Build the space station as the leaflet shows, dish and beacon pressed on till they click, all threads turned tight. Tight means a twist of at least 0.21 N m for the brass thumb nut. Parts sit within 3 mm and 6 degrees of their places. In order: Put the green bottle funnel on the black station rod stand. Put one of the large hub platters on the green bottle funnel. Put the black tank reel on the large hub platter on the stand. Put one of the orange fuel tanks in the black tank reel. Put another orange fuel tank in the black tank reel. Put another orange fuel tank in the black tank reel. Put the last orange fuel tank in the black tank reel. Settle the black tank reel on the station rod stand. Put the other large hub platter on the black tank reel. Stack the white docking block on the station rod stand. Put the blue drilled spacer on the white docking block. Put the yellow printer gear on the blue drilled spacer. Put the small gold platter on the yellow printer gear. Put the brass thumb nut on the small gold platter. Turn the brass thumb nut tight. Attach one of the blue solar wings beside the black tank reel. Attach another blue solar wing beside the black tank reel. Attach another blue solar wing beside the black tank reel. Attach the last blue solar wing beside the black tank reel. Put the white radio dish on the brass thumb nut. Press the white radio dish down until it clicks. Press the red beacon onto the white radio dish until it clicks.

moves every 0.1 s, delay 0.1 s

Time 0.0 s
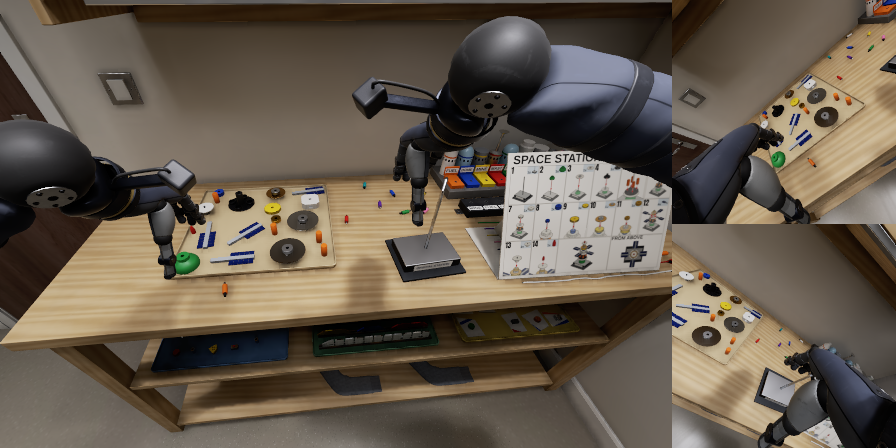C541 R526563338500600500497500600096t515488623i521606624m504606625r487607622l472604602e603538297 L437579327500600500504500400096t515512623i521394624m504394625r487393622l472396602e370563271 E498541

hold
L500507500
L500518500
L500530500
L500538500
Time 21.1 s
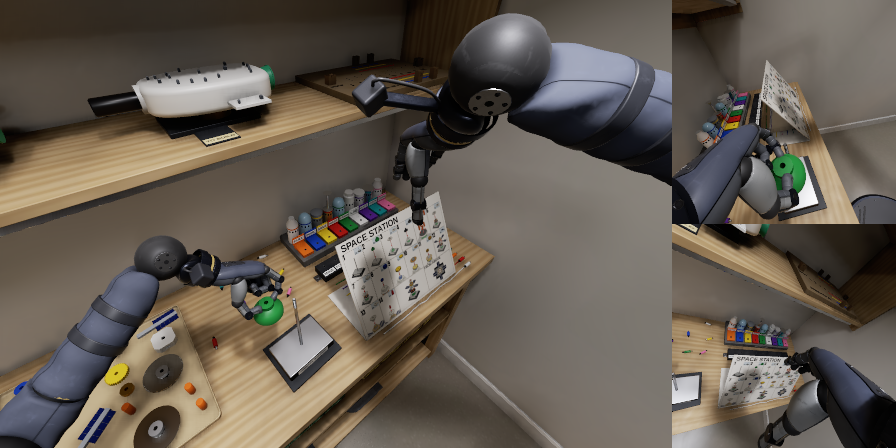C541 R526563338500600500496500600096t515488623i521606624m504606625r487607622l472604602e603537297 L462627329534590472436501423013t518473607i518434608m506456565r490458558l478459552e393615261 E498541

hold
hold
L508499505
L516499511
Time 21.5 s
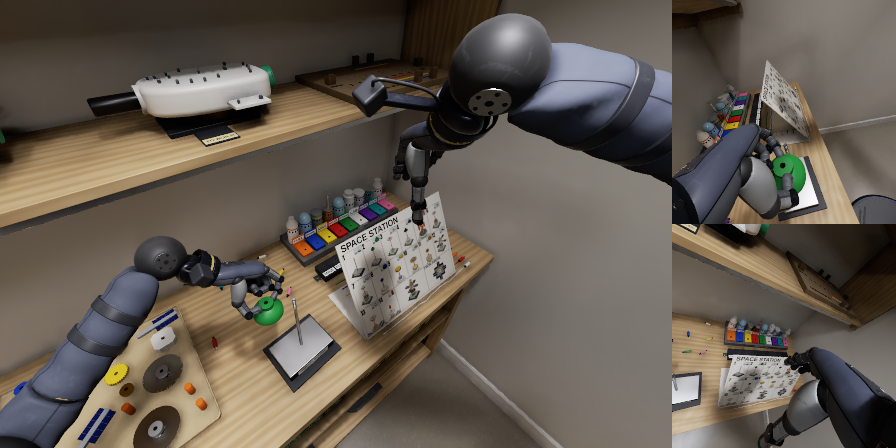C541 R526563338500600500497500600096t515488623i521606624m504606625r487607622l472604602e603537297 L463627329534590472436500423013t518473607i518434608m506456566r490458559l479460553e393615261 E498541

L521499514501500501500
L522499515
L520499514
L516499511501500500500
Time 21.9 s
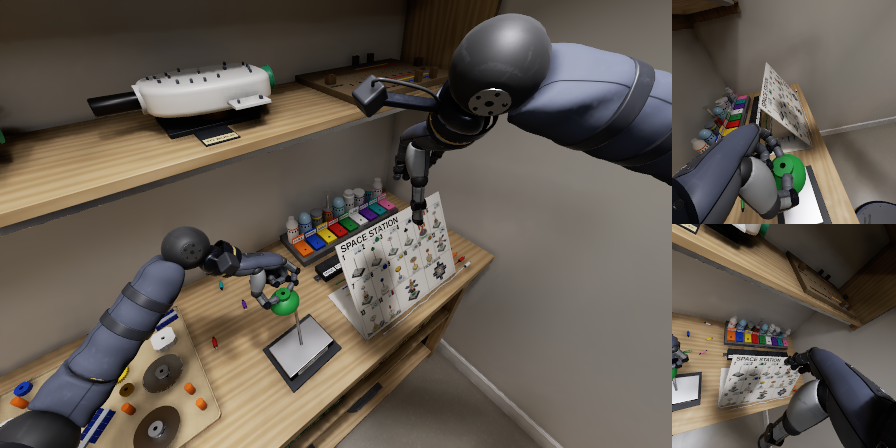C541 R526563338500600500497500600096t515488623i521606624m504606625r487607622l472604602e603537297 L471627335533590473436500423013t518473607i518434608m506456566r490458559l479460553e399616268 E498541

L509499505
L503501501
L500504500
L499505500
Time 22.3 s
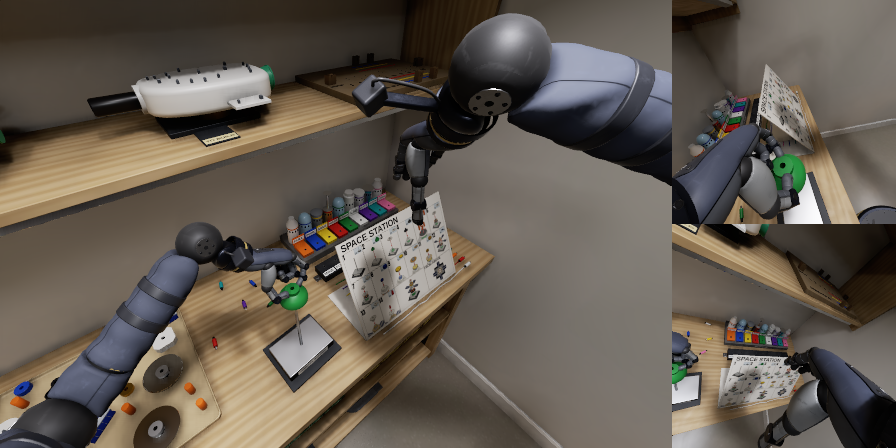C541 R526563338500600500497500600096t515488623i521606624m504606625r487607622l472604602e603537297 L475627337533591474436501423013t518473607i518434608m506456566r490458559l479460553e402616271 E498541

L500505500
L500505500
L500503499
L500501499
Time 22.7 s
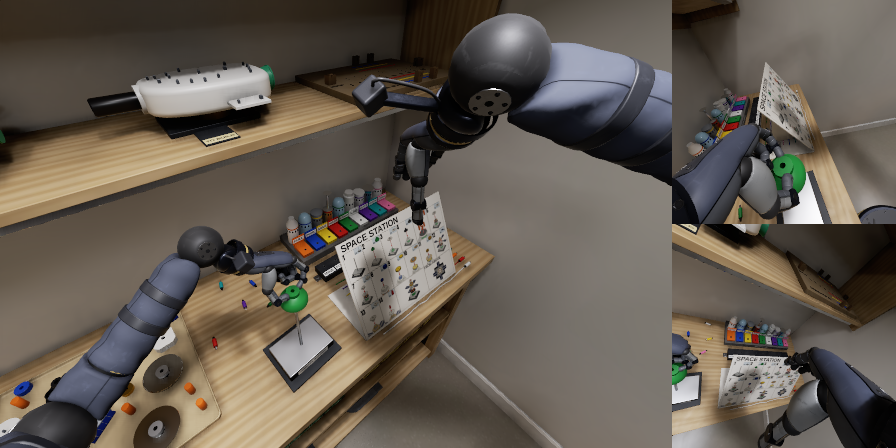C541 R526563338500600500497500600096t515488623i521606624m504606625r487607622l472604602e603537297 L475630337533591474436501423013t518473607i518434608m506456566r490458559l479460553e402616270 E498541

hold
L500500500
L500501500
L500505500
L500510500
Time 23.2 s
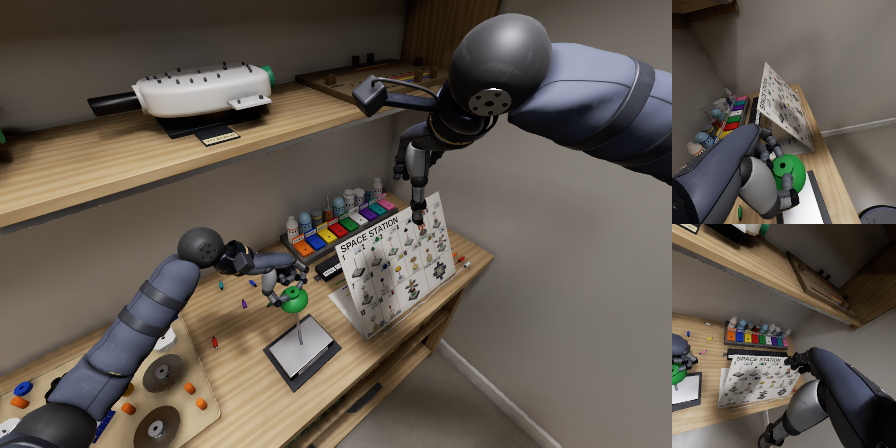C541 R526563338500600500497500600096t515488623i521606624m504606625r487607622l472604602e603537297 L475630337533591474436501423013t518473607i518434608m506456566r490458559l479460553e402617270 E498541

L500514500
L500514500
L500511500
L500507500
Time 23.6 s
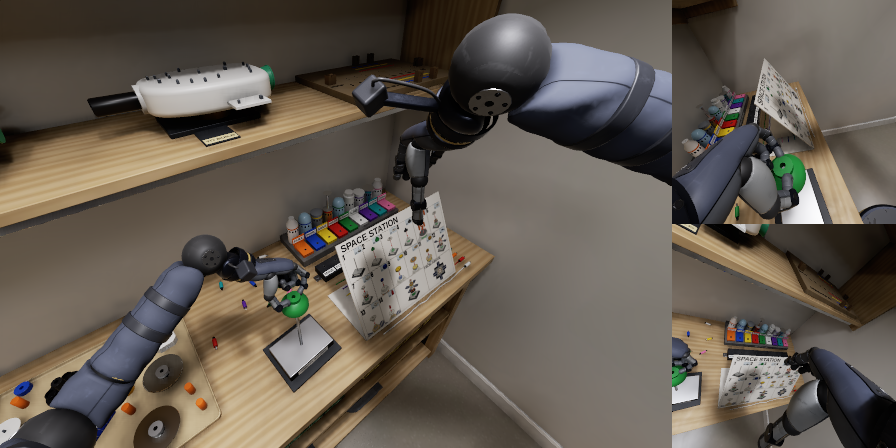C541 R526563338500600500497500600096t515488623i521606624m504606625r487607622l472604602e603537297 L475635337533591474436501423013t518473607i518434608m506456566r490458559l479460553e403618269 E498541

L500504499
hold
hold
hold
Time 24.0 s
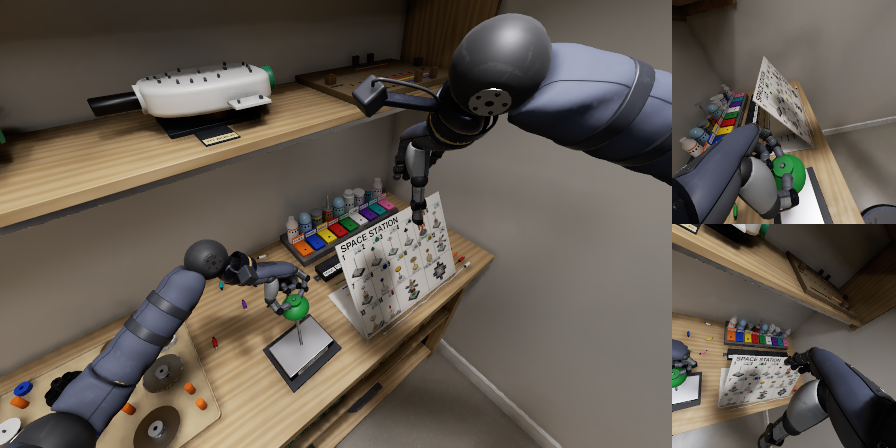C541 R526563338500600500497500600096t515488623i521606624m504606625r487607622l472604602e603537297 L475637337533591474436501423013t518473607i518434608m506456566r490458559l479460553e403619268 E498541

L500510500
L500521500
L500527500
L500528500
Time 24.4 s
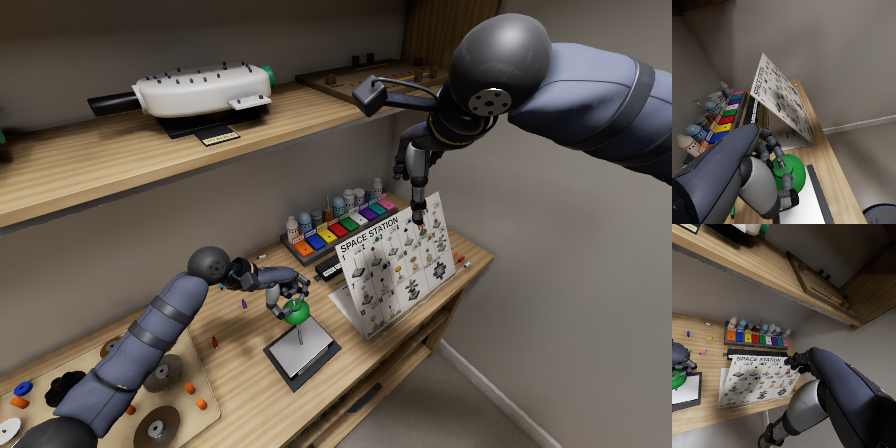C541 R526563338500600500497500600096t515488623i521606624m504606625r487607622l472604602e603537297 L475643337533591474436501423013t518473607i518434608m506456566r490458559l479460553e403620266 E498541

L500529500
L500528500
L500528499
L500528500
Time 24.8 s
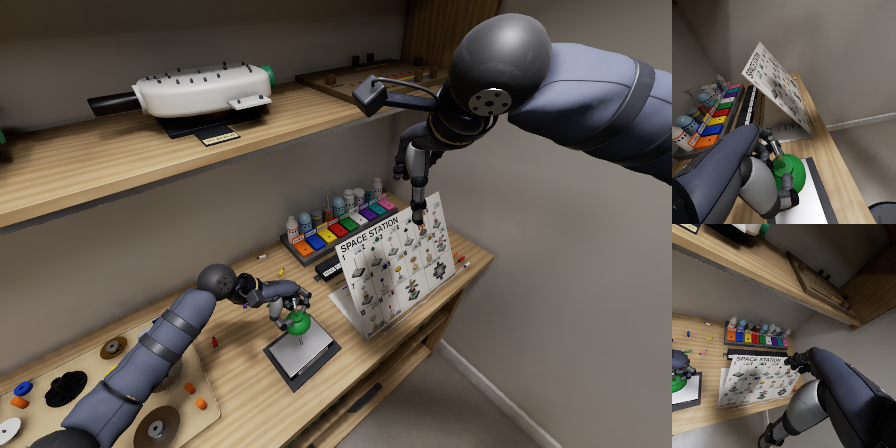C541 R526563338500600500497500600096t515488623i521606624m504606625r487607622l472604602e603537297 L475655337533591473436501423013t518473607i518434608m506456566r490458559l479460553e405622263 E498541

L500528500
L500529500
L500529500
L500527500
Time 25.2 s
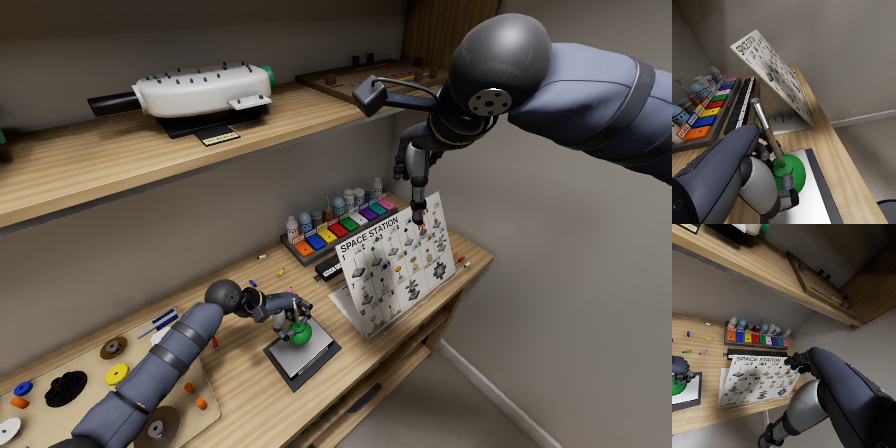C541 R526563338500600500497500600096t515488623i521606624m504606625r487607622l472604602e603537297 L475668337533591473436501423013t518473607i518434608m506456566r490458559l479460553e408625261 E498541

L500525500
L500522499
L500517500
L500512500t500499499r500500501l500500501
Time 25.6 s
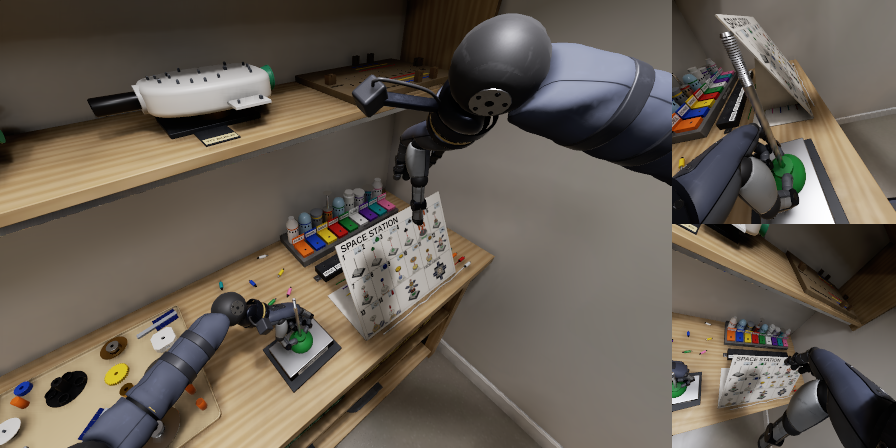C541 R526563338500600500497500600096t515488623i521606624m504606625r487607622l472604602e603537297 L475678337533591473436501423013t518473607i518434608m506456566r490458559l479460553e411626260 E498541

L500506500t500499500i500501500r500500501l500500501
Lt500501500i500499500r500500499l500500499
Lt500502500i500498500r500500499l500500499
Lt500504500i500497500
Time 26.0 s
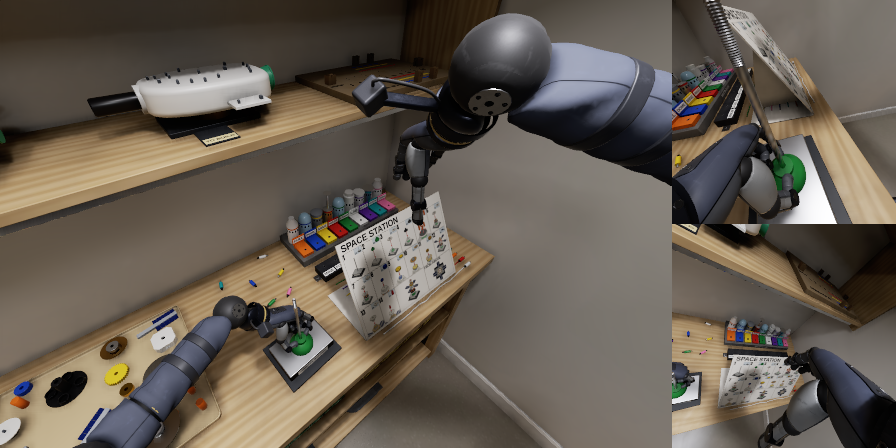C541 R526563338500600500497500600096t515488623i521606624m504606625r487607622l472604602e603537297 L475681337533591474436501423014t518474607i518433609m506456566r490458559l478460553e412627260 E498541

L500500500t499505500i499496500
Lt499507500i499492499m500501503r500501503l500500502
Lt498504500i499494499m500501505r500502503
Lm500500506r500502504l501501505
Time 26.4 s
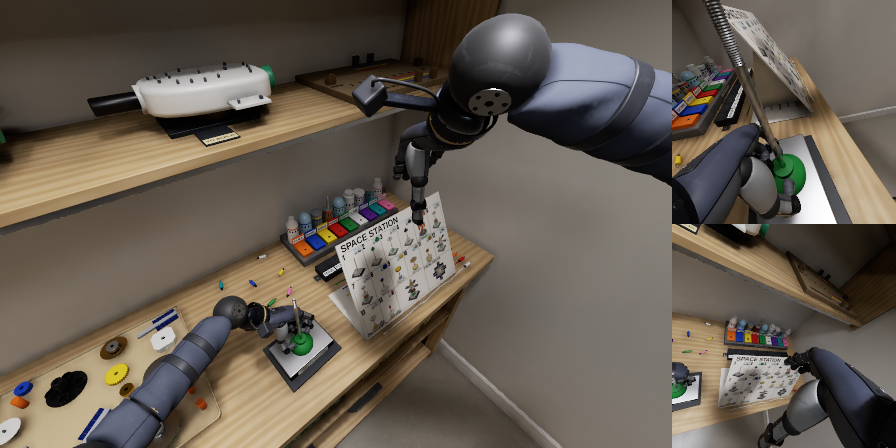C541 R526563338500600500497500600096t515488623i521606624m504606625r487607622l472604602e603537297 L475681337533591474436501423024t517480607i517427608m506456568r490459560l478460554e412627260 E498541

Lr500501503
L500498500m500500503l501501504
L500492500r500500502l500500502
L500485500r500500502
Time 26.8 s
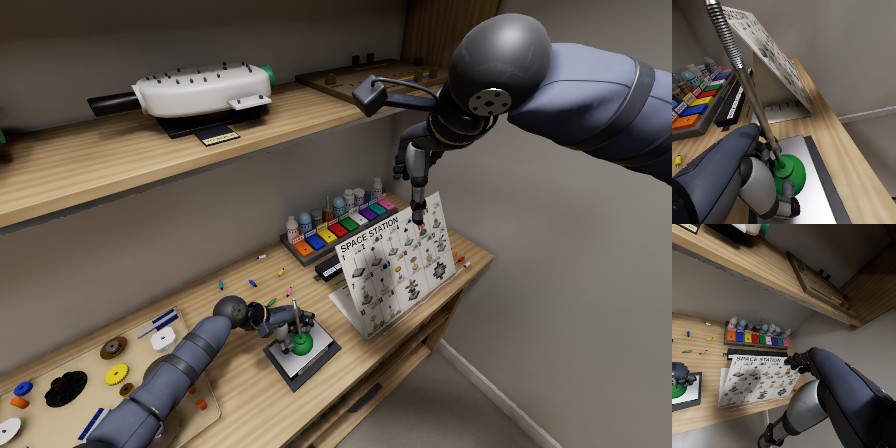C541 R526563338500600500497500600096t515488623i521606624m504606625r487607622l472604602e603537297 L475680337533591474436501423025t516481607i517425608m506456574r490461564l479461559e412627260 E498541

L500482500
L499484500r500499501
L499491500r500499501
L500497500
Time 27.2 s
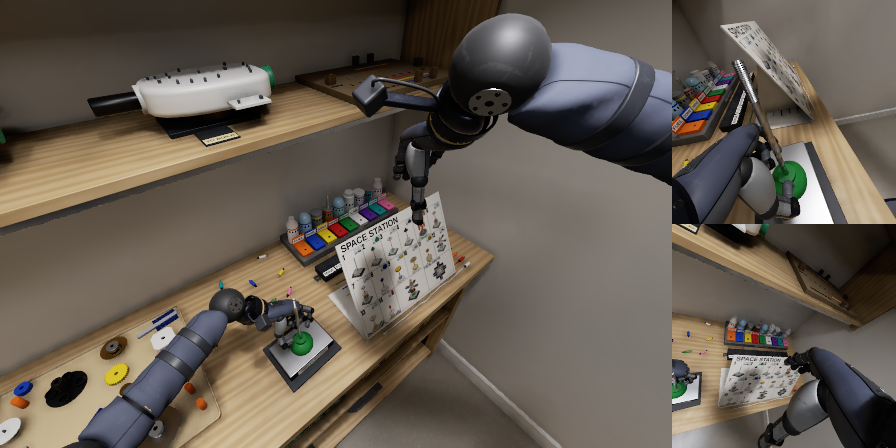C541 R526563338500600500497500600096t515488623i521606624m504606625r487607622l472604602e603537297 L474673337533591474436501423025t516481607i516425608m506457574r490460565l479461559e410626261 E498541

hold
hold
L489501498500498500500
L476502496500496500500
L463503493500494499500
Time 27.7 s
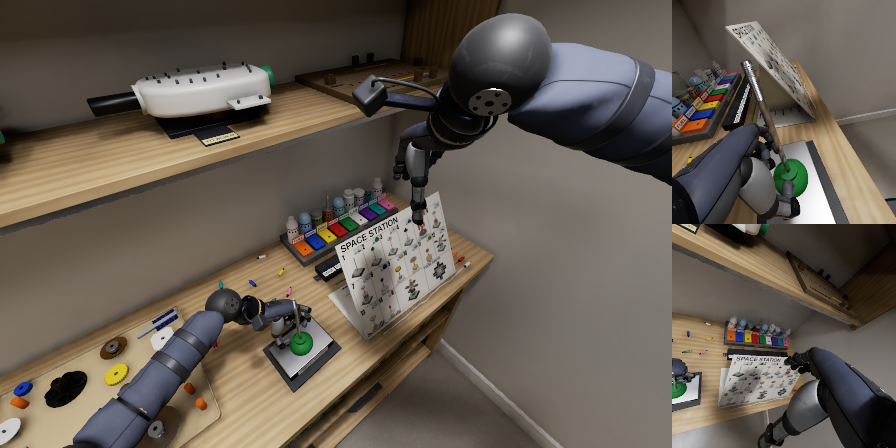C541 R526563338500600500497500600096t515488623i521606624m504606625r487607622l472604602e603537297 L471674337533591474437501422025t516481607i516425608m506457574r490460566l479461559e408626260 E498541

L455504492499493499500
L450505491499492499500
L451504492499492499500
L451504492499493500500
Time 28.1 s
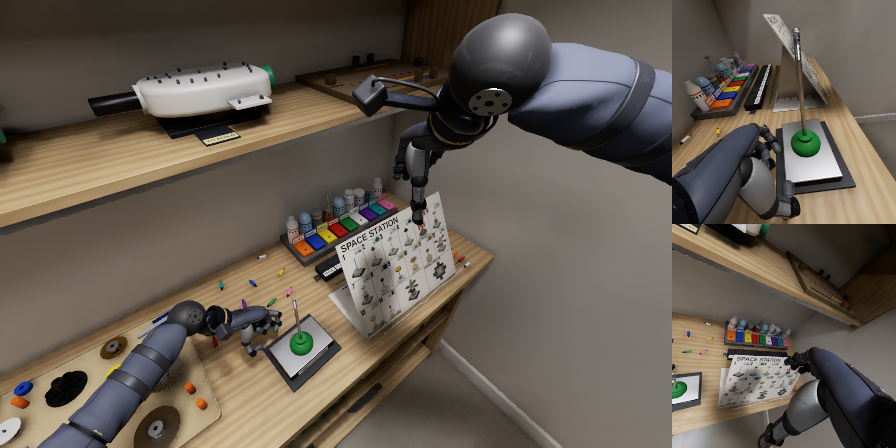C541 R526563338500600500496500600096t515488623i521606624m504606625r487607622l472604602e603537297 L452675334537590478446501416025t516481607i516425608m506457574r490460566l479461559e399624251 E498541

L451504492499493500500
L451504491500492500500
L450505491500492499500
L450505491499492499500
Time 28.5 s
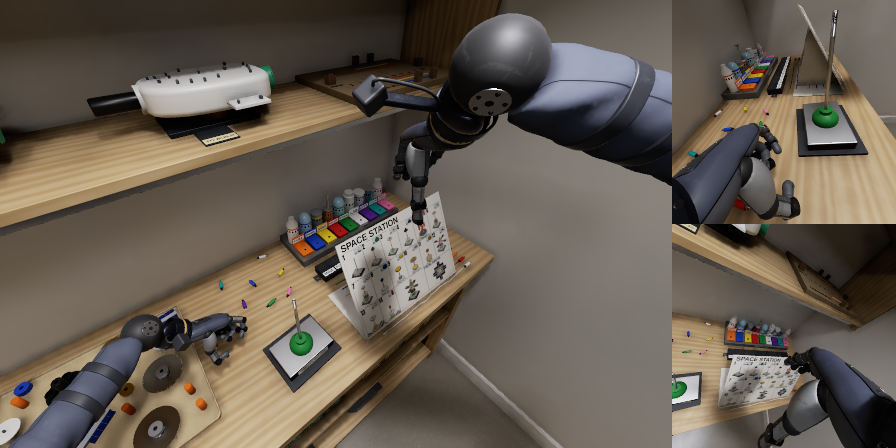C541 R526563338500600500497500600096t515488623i521606624m504606625r487607622l472604602e603537297 L431677330540590482456501410025t516481607i516425608m506457574r490460566l479461559e391620242 E498541

L451504492499492499500
L451504492499493500500
L451505491499493500500
L451504491500492500500
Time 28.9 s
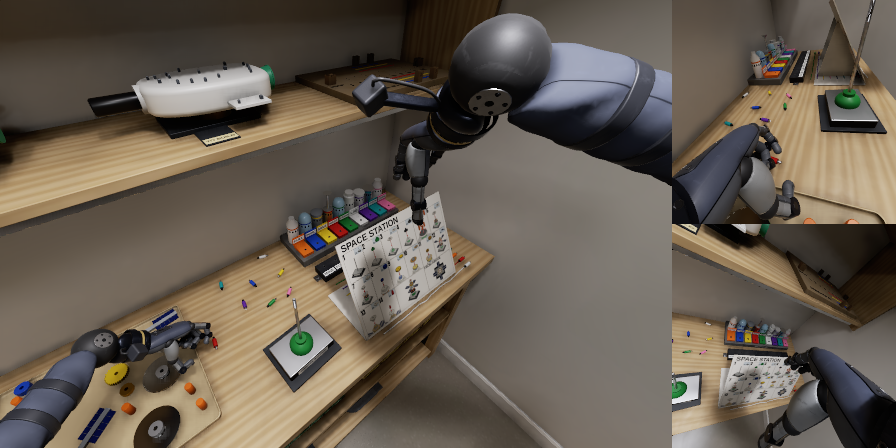C541 R526563338500600500497500600096t515488623i521606624m504606625r487607622l472604602e603537297 L409679327543589485467500406025t516481607i516425608m506457574r490460566l479461559e385616237 E498541

L451504492500492499500
L452504492499493499500
L456504493499493500500
L465503494500494500500
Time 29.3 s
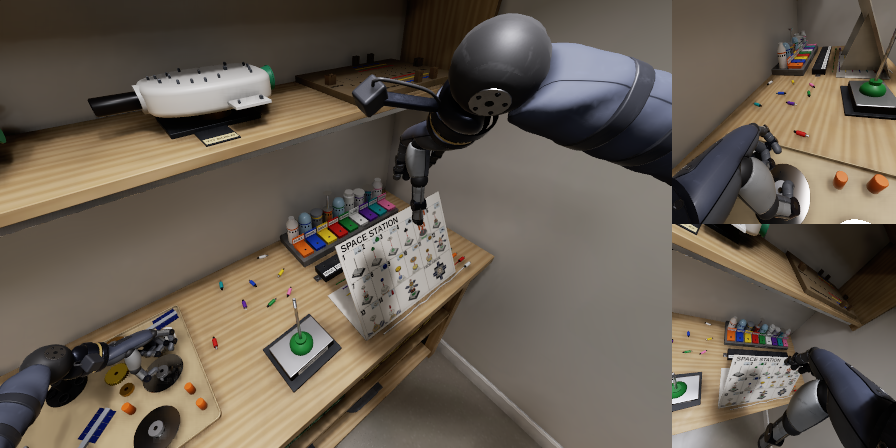C541 R526563338500600500497500600096t515488623i521606624m504606625r487607622l472604602e603537297 L389680323546588490478500402025t516481607i516425608m506457574r490460566l479461559e383614235 E498541

L476502495500496500500
L488501498
L496500500
L500500500
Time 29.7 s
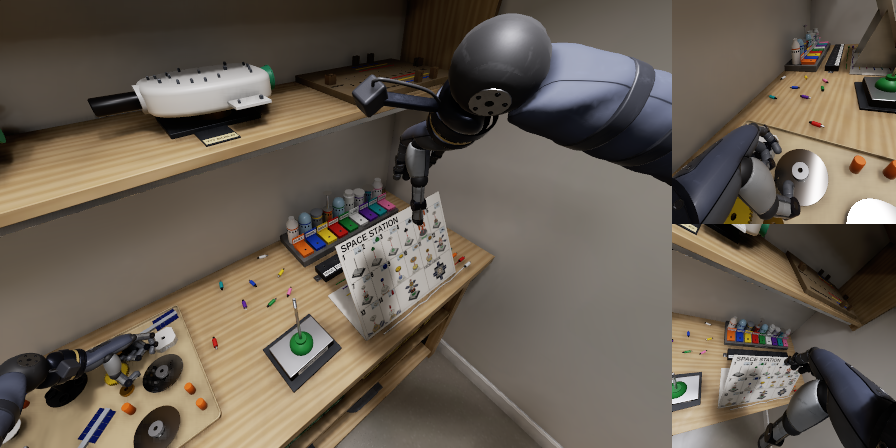C541 R526563338500600500497500600096t515488623i521606624m504606625r487607622l472604602e603537297 L380681322547588492483500401025t516481607i516425608m506457574r490460566l479461559e382613235 E498541

hold
hold
L508507499
L515514497
L517518497
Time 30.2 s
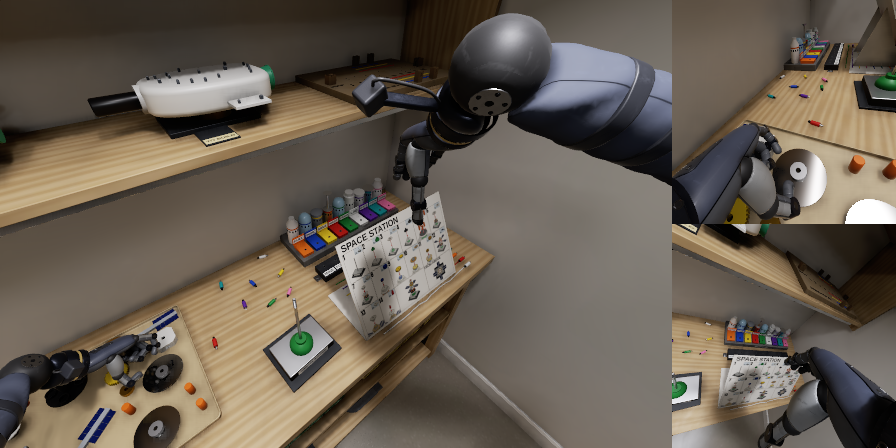C541 R526563338500600500497500600096t515488623i521606624m504606625r487607622l472604602e603537297 L382683322546588492483500401025t516481607i516425608m506457574r490460566l479461559e382613235 E498541

L514518498t500496500i500504500
L509518499t501495500i501505500
L504517499i501505500
L501510500i501505500
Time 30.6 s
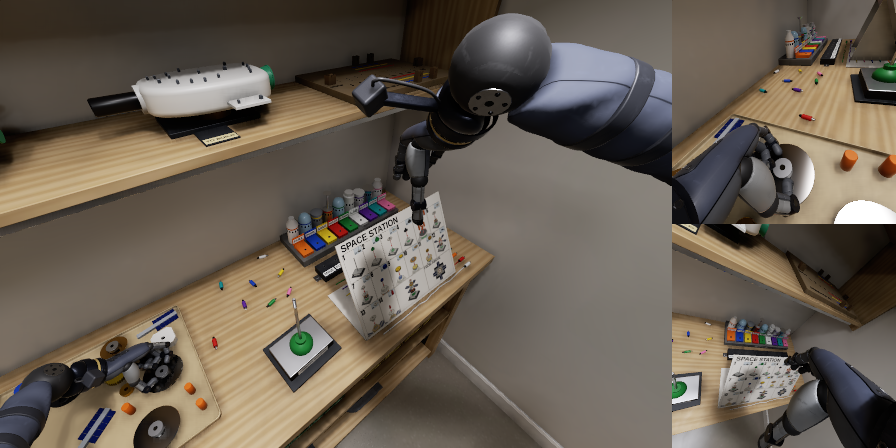C541 R526563338500600500497500600096t515488623i521606624m504606625r487607622l472604602e603537297 L387691321546588492483500401020t517478607i517429608m506457574r490460566l479461559e386617235 E498541

L500503500i500505500
Lt499498500i500505500
Lt499497500i500502500
Lt500496500i500499500
Lt500496500
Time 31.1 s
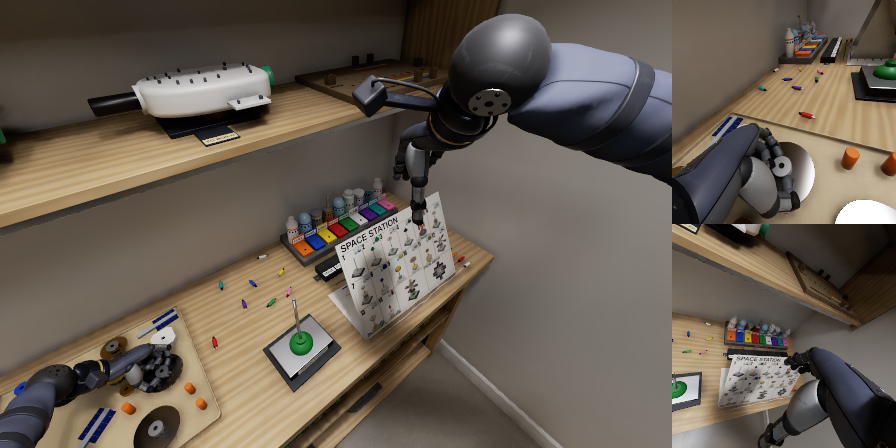C541 R526563338500600500496500600096t515488623i521606624m504606625r487607622l472604602e603537297 L387692321546588492483500401015t518475606i517434608m506457574r490460566l479461559e387618236 E498541

Lt499500500i500502500
Lt499498499i501506499m500500498r500500498l500500498
Lt499496498i501508497m500500497r500500497
Li501507498m500500497l501500497
L500501499t499494499m500500497r500500497
L500493499i501507498m500500497r500500497l501499498
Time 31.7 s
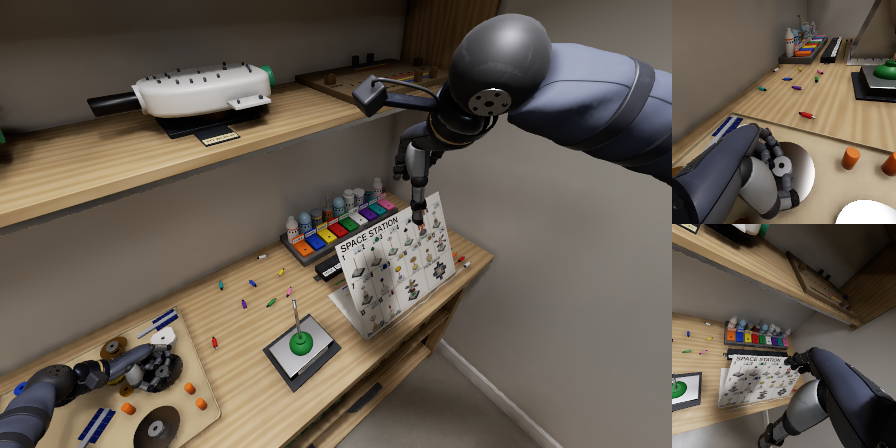C541 R526563338500600500497500600096t515488623i521606624m504606625r487607622l472604602e603537297 L387692321546588492483500401013t518474606i518434607m506457572r490460564l479461558e387618236 E498541

L501484500m500500497l500500498
L504476502500501500500t500496498i501506497m500500497r500500497l500500498
L510472504500502500500t500498498i500504498m500500497l500500498
L523470509500505500500t500497498i501505498m500500497r499499497l500499498
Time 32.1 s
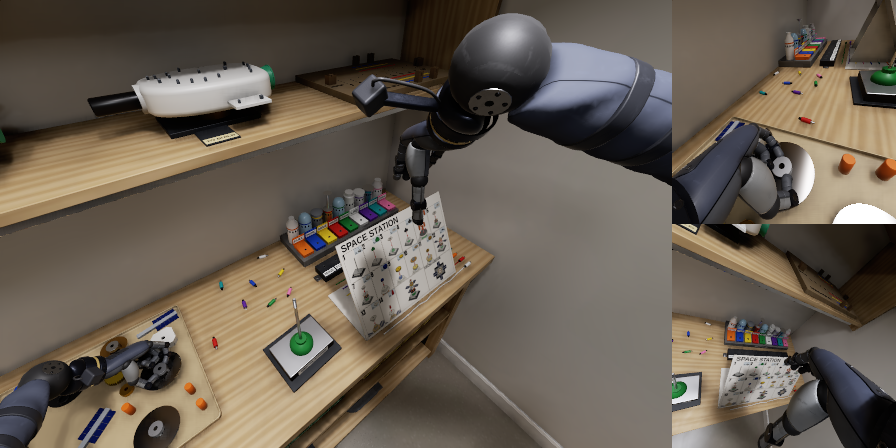C541 R526563338500600500497500600096t515488623i521606624m504606625r487607622l472604602e603537297 L388686321546588492482500402013t517473607i518434608m506457568r491460560l479460555e385616233 E498541

L533469514500507500500t500496498l500499498
L539468517500508500500i501506497m500499498
L540469517500509500500t500495498i501507497m500499498r500499499l500499499
L540469517500509500500r500499499l500499499
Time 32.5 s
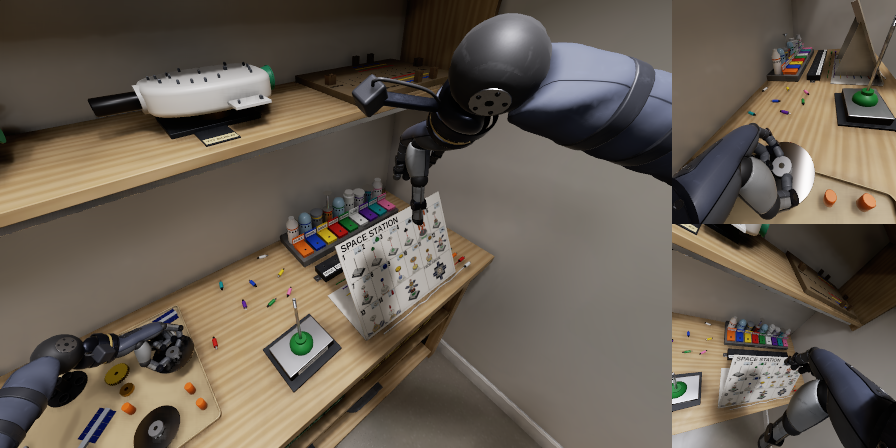C541 R526563338500600500497500600096t515488623i521606624m504606625r487607622l472604602e603537297 L400673326545589488473500404013t518473606i518434608m506456565r490459558l479459552e382613234 E498541

L540468517500509499500m500499499
L540468517500509499500r500499499
L540468517500509500500
L540468517500509500500
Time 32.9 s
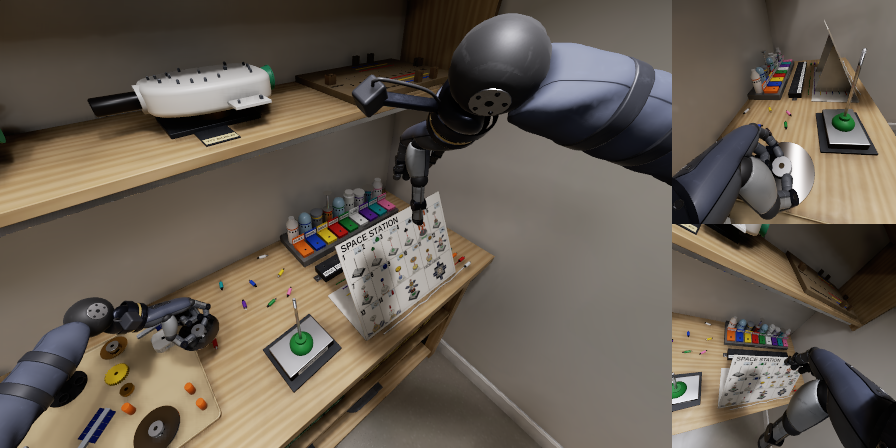C541 R526563338500600500497500600096t515488623i521606624m504606625r487607622l472604602e603537297 L418660333543588482461500408014t518473607i517434608m506455563r490458557l478458551e382612242 E498541

L541468517500508499500
L541468516500508499500t500497498i501505498r500499499
L541469515500509500500t500499499i501504499m500500501r500500501
L540471513500508500500m500501502l501501501
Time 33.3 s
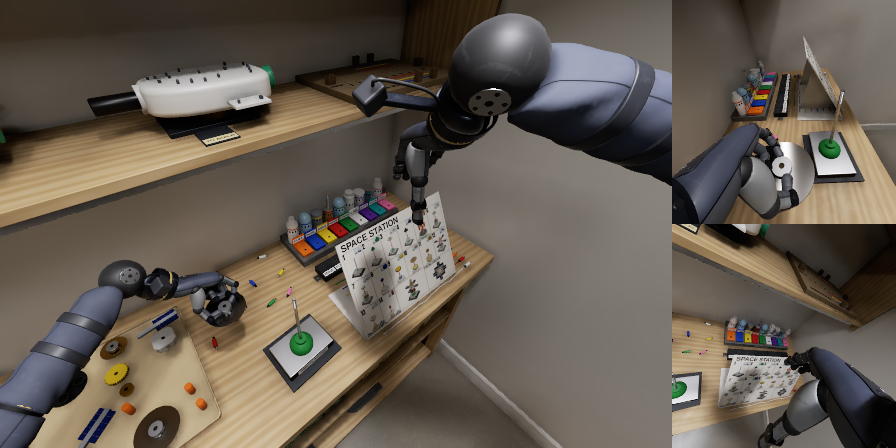C541 R526563338500600500497500600096t515488623i521606624m504606625r487607622l472604602e603537297 L435646340540588476449500414014t518473607i517434608m506455563r490457556l478458551e386612255 E498541

L539473512500507500500m500501503r500501502l501501502
L535477509501507499500r500500502
L531481505501506499500
L527487500500504500500
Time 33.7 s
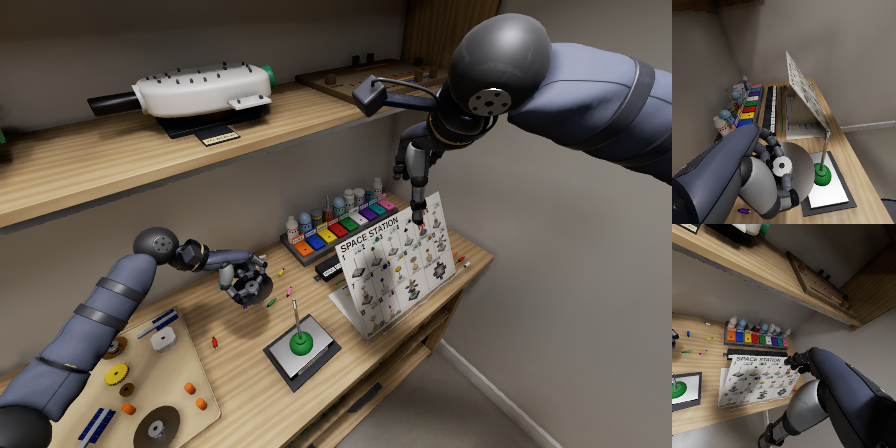C541 R526563338500600500497500600096t515488623i521606624m504606625r487607622l472604602e603537297 L451635345537588472439500420013t518473607i518434608m506456566r490458558l479459553e393611268 E498541

L522492496500502500500
L513496496
hold
hold
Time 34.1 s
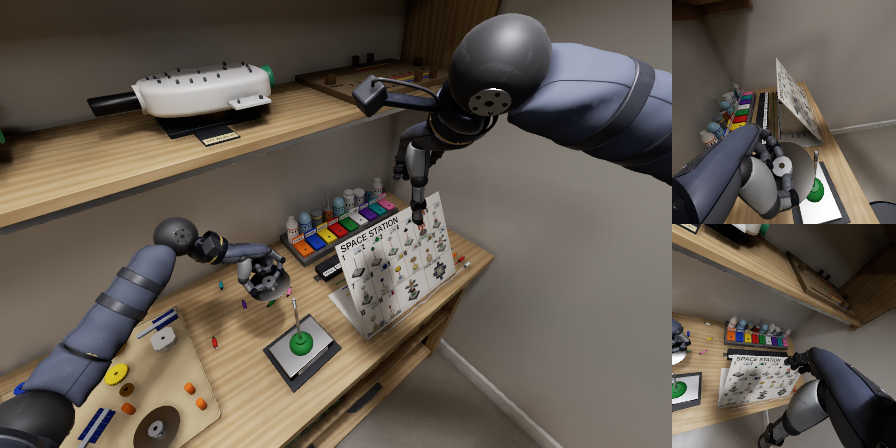C541 R526563338500600500497500600096t515488623i521606624m504606625r487607622l472604602e603537297 L460631345536588470436500423013t518473607i518434608m506456566r490458559l479459553e397611272 E498541

hold
hold
hold
L509500495
L519500489500501500500
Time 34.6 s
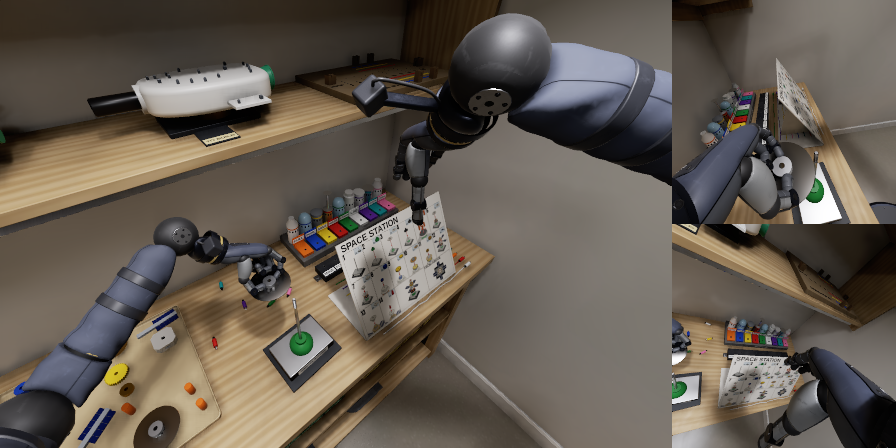C541 R526563338500600500497500600096t515488623i521606624m504606625r487607622l472604602e603537297 L461631345536588471436500423013t518473607i518434608m506456566r490458559l479459553e397611272 E498541

L524500486
L525500486
L523500488501500500500
L518499490
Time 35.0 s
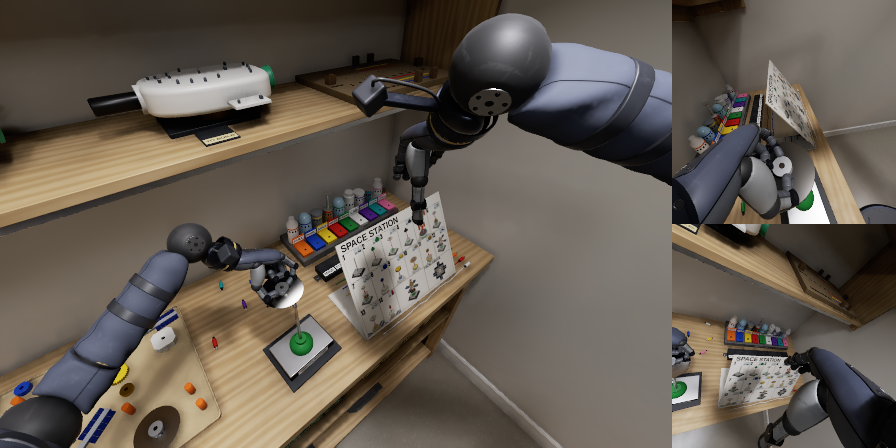C541 R526563338500600500497500600096t515488623i521606624m504606625r487607622l472604602e603537297 L470631340536588470436500423013t518473607i518434608m506456566r490458559l479459553e399614271 E498541

L510500494
L503502498
L500503499
L500505500
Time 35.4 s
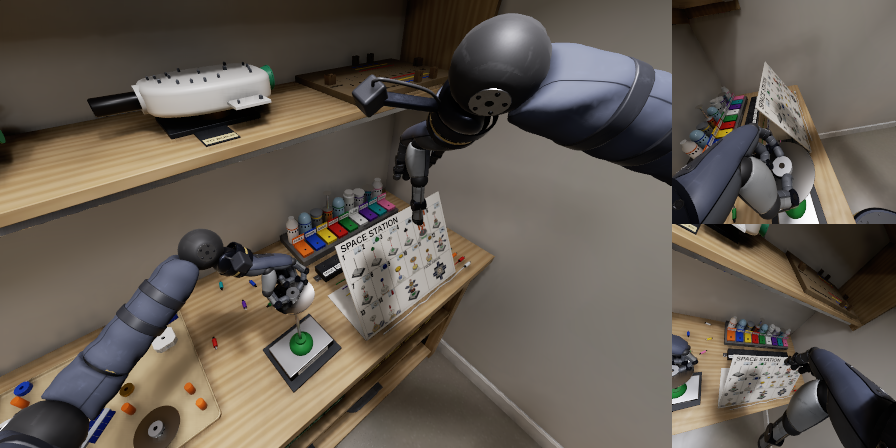C541 R526563338500600500497500600096t515488623i521606624m504606625r487607622l472604602e603537297 L475631337536589471436501423013t518473607i518434608m506456566r490458559l479459553e400615270 E498541

L500505500
L500505500
L500503500
hold
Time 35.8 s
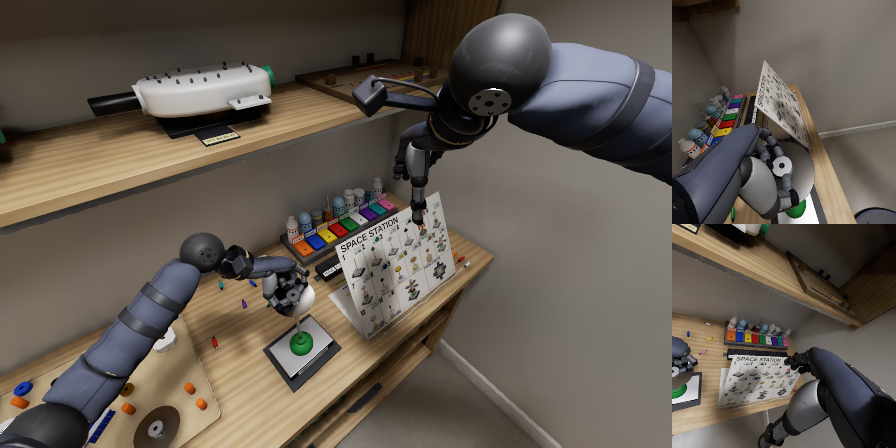C541 R526563338500600500497500600096t515488623i521606624m504606625r487607622l472604602e603537297 L475633337536589471436501424013t518473607i518434608m506456566r490458559l479459553e401616270 E498541

hold
L500505500
L500511500
L500514499
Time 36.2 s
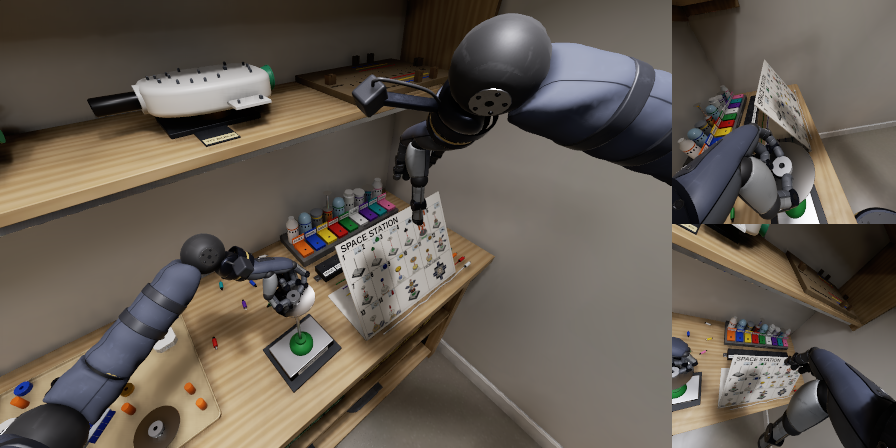C541 R526563338500600500497500600096t515488623i521606624m504606625r487607622l472604602e603537297 L475634337536589471436501423013t518473607i518434608m506456566r490458559l479459553e401616269 E498541

L500514499
L500511500
L500507500
L500504500
